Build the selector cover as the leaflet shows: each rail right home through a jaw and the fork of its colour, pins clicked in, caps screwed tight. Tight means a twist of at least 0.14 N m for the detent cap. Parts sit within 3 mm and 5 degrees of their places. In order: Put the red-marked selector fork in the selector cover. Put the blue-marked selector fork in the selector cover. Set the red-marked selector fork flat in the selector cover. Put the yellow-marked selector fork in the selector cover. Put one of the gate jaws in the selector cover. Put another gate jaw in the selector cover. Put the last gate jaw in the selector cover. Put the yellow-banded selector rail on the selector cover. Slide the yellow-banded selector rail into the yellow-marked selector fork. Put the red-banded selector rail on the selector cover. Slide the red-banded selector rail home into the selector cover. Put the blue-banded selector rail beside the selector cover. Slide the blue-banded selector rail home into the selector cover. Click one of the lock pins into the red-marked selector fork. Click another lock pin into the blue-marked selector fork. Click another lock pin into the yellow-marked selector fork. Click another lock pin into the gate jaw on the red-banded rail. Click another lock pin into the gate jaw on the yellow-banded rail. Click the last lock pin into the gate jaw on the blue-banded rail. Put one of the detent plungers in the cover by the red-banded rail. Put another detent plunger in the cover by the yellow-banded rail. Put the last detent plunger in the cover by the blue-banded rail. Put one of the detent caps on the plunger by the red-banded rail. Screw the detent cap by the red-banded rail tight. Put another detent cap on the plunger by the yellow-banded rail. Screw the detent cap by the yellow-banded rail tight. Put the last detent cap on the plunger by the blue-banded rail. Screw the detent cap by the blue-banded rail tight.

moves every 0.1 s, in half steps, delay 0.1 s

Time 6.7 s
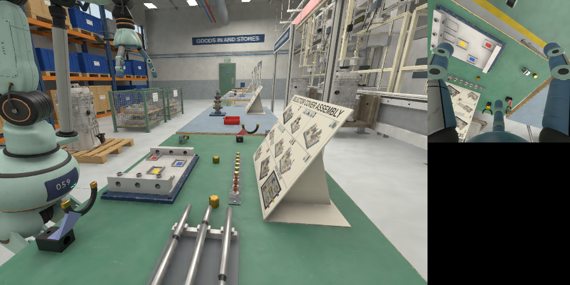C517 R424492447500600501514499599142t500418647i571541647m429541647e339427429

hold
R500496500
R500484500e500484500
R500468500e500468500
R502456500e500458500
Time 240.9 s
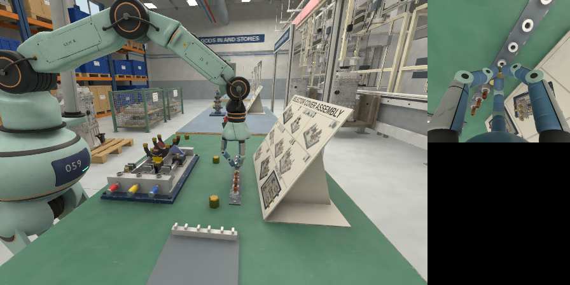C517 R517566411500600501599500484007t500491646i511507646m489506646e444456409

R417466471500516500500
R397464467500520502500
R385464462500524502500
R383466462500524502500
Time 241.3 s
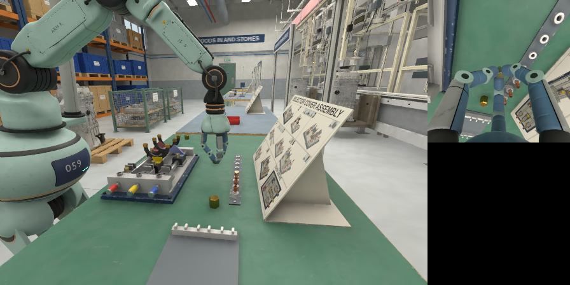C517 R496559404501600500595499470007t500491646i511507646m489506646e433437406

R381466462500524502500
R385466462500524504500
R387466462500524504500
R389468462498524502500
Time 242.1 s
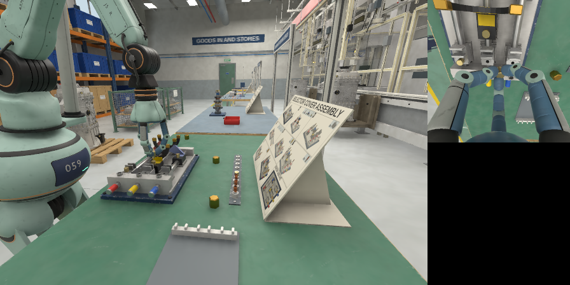C517 R451550389500600500581500441007t500491646i511507646m489506646e408413399

R474536491
R490532496500502502500
R498522498t500521487i471485478
R500510500
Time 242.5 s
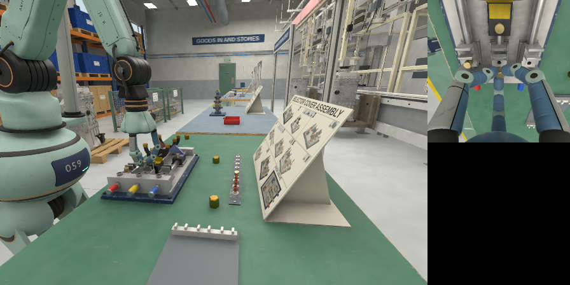C517 R448557388499600500579501439007t500491646i511507646m489506646e412416397

hold
hold
hold
R500502500500500498500
R500504504
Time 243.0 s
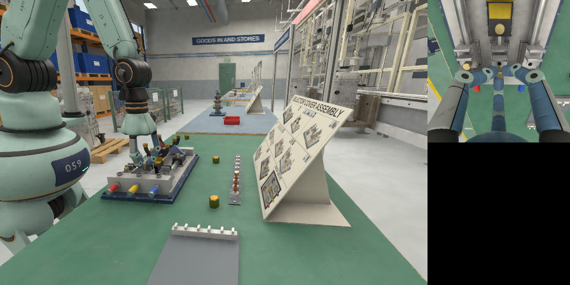C517 R448557388499600500579500439007t500491646i511507646m489506646e412416397

R500508504500500498500
R500510502
R500510500
R500510500
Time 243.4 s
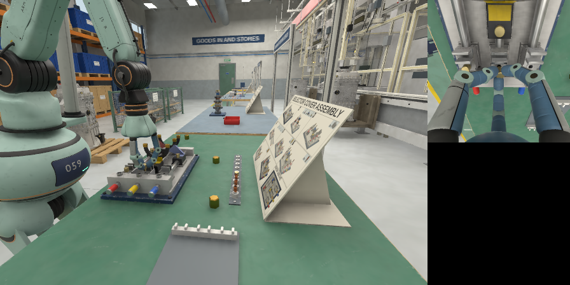C517 R448559389500600500579500439007t500491646i511507646m489506646e413417397

R500512500
R500512500
R500512502i472484478m528486479
R500514502
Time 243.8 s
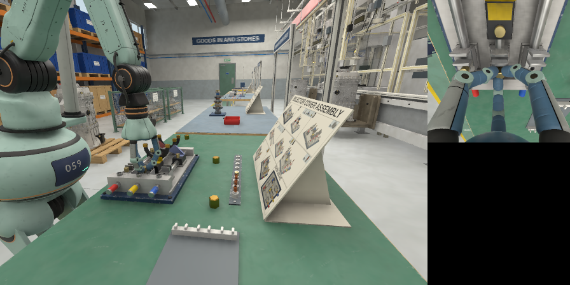C517 R448561389500600500579500439007t500491646i510508645m488505646e415419397

R500516502
R500518502i474482479m529487478
R500520500t500522486m529485478
hold
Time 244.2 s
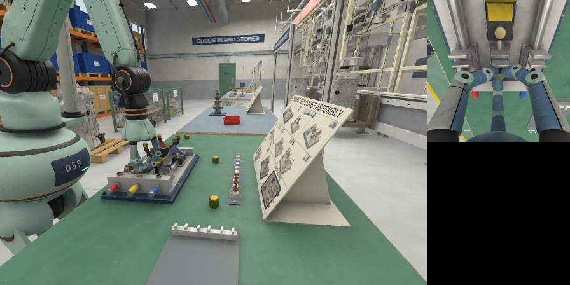C517 R448561389501600500579499439007t500491645i509508645m488505645e415419397

hold
R502500500500500500500
hold
hold
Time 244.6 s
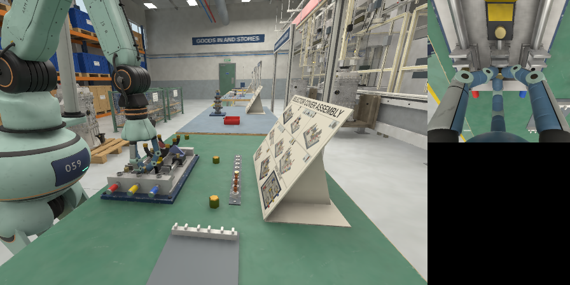C517 R448561389501600500579499439007t500491646i509508645m488504646e415419397

hold
R500500500
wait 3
Rt500521487i476483481m528487480
Rt500510494i487491492m515493492
Rt500499500i500500501m500500501
Rt500498500i502501500m498501500
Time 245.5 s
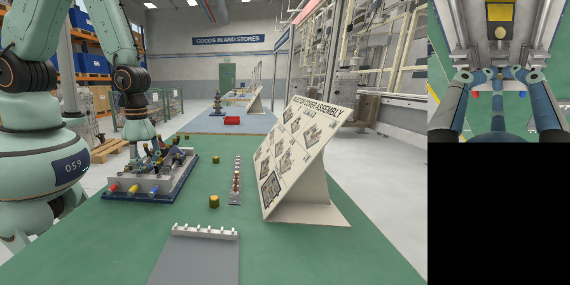C517 R448561389501600500579499439008t500490646i510508645m487505646e415418397

Rt500497500i502502500m498501500
Rm499501499
hold
hold
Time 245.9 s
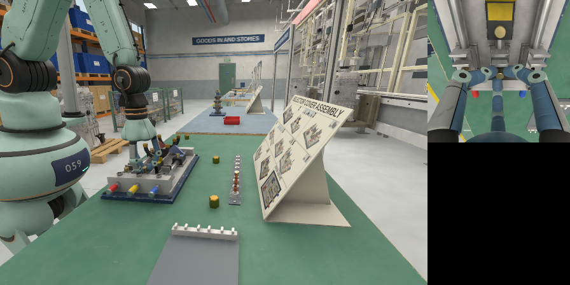C517 R448561388501600500579499439013t500489645i512510646m485506646e415419397

hold
R502498502t500497501
R502492502
R502482502t500497501
R502470502i499499500
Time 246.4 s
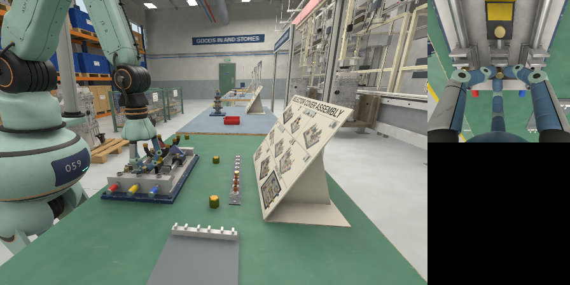C517 R448560389501600500579499439014t500487646i512511646m485506646e413417397

R502474500t500497500i500498500
Rt500498500i501498500m500501500
Ri502499501m500502501
R500500500t500499501i502500501
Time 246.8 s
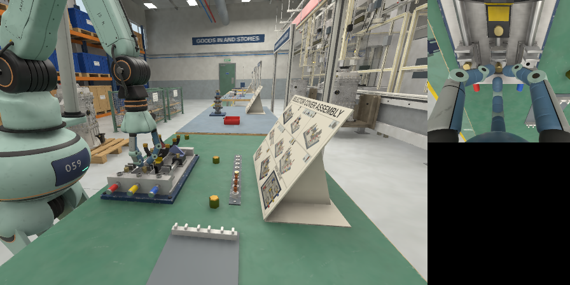C517 R448556389501600500579499439016t500484646i512509646m485506646e411415398

Rt500500501i501499501m501501501
Rt500504500i497497500m505498500
Rt500505500i496497500
Rt500505500i496497500m505497500
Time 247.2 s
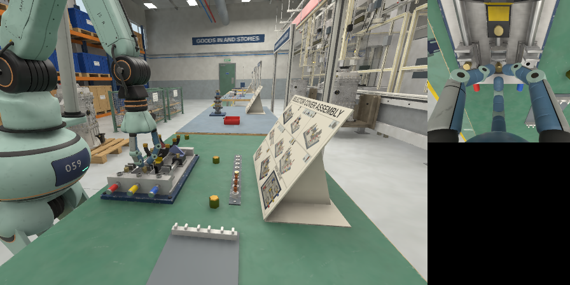C517 R448556389501600500579499439011t500487647i511507647m488506647e410415398

Rt500505500i496498500m505497500
Rt500505500i496498500m505497500
Rt500505500i495498500m505497500
Rt500505500i495497500m504498499
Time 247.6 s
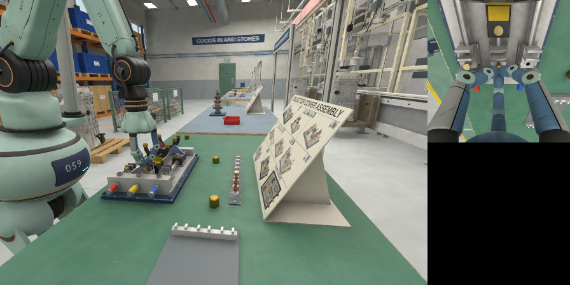C517 R448556389501600500579499439001t500492647i507505647m493504648e410415398

Rt500504498i495497497m506497497
R500506500t500506497i494496496m508496496
R500514500i494496496m508495496
R500518500
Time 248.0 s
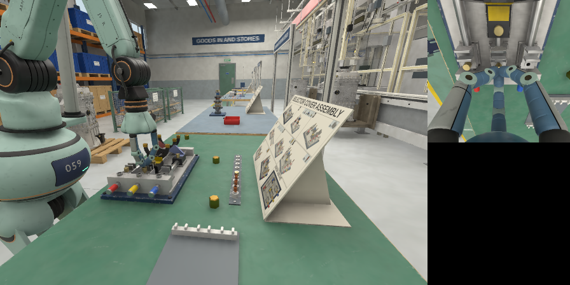C517 R448557389501600500579499439000t500493647i507504647m494504648e412416398

R500516500
R500518500
R500522502
Rt500515492i482490489m518490489
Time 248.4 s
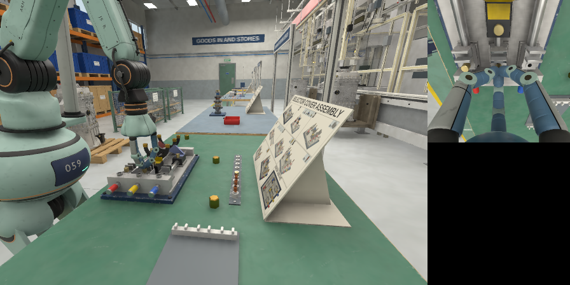C517 R448558388501600499579499439000t500493647i507504647m495503647e413417397

R500518502t500523485i472485478m527485478
Rt500526482i469483473m531483474
hold
hold
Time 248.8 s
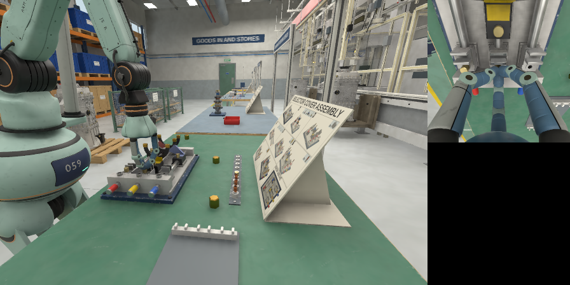C517 R448559389501600500579499439000t500494647i507503647m496502646e413417397

R500500500t500521486i473485478m525485479
R500480500t500506494i488494490m510495492
R522464505500506502500t500490499i506504498m492504499
R556460512500516500500t500486500i512508500m487508500
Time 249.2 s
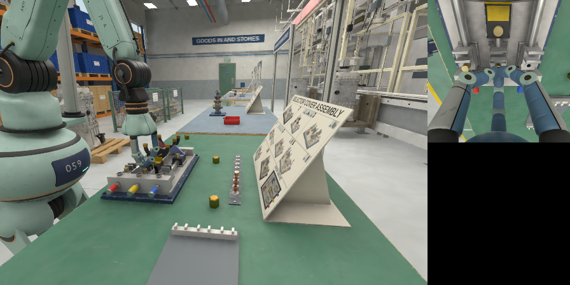C517 R450555389500600500578499438000t500491645i507503645m494503645e411416398

R591478517500526500500
R617504522500534500500m492505502
R627524524500536500500
R631528526500536500500
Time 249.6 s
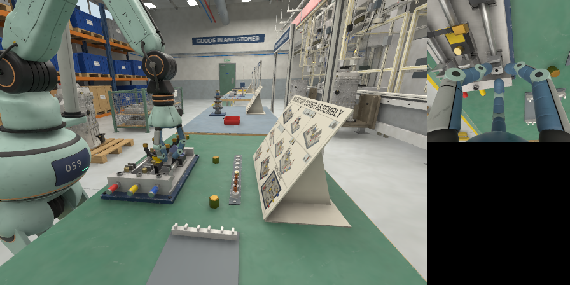C517 R473554394500600500562500422025t500479646i518511646m482510647e421423401

R631530526500536500500
R627530524500536498500
R617528522500534498500
R605524520500530498500
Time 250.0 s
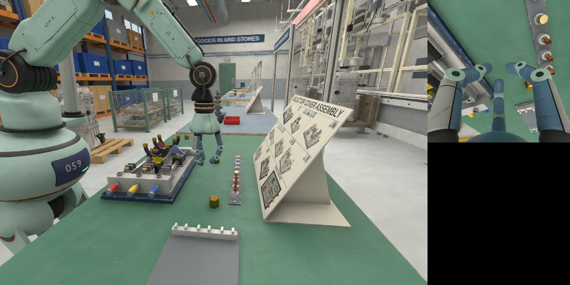C517 R500560399498600500540500408026t500479646i518511647m482510647e436440403

R589520517500526498500
R574516514500522498500
R554514510500516498500
R538510507500510498500
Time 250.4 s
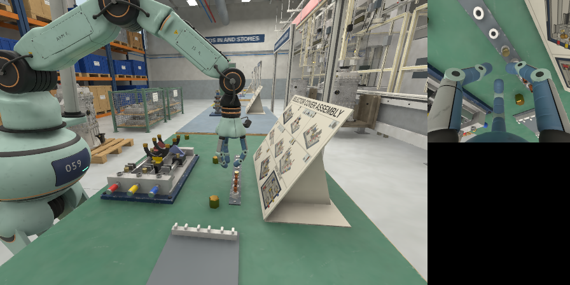C517 R516563403498600500524500403026t500479646i518511647m482510647e444455405

R522506505500506498500
hold
hold
hold
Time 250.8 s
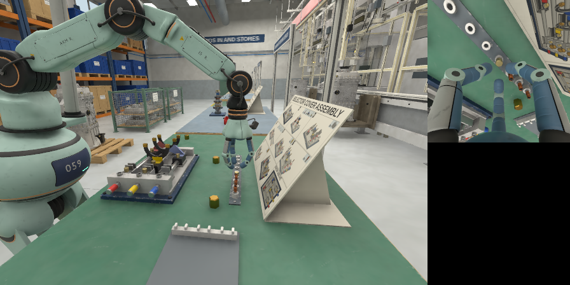C517 R519564403499600500521500402026t500479646i518511647m482510647e445458405

R500502500
R502520500500500498500
R502536500
R502538500500498498500
